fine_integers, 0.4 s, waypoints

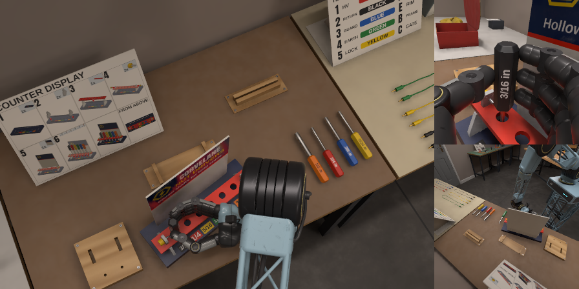R 496 297 950, -30 95 0, 95 30 2, 24, tips 0 -26 176, 30 22 178, 0 22 178, -30 21 178. Base. Camera 207 113 2275, 38 11 -92, 30 -95 1
49578,29656,95026,-9745,-13478,-9938,2401,0,-2581,17566,3034,2165,17803,0,2151,17808,-3034,2129,17797,0,0,0

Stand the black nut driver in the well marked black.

49691,29561,94604,-9738,-13493,-9958,965,0,-2112,17479,3034,1885,17718,0,1955,17709,-3034,2037,17793,6,2,-1
